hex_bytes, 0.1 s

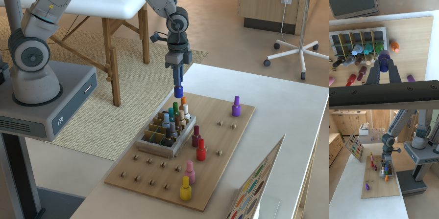R 25 858 1442, 1 100 0, 40 -1 92, 17. Base. Camera 1043, -1 56 83, 100 3 0

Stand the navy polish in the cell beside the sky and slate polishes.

8166AD7D1800800800FEF800800800
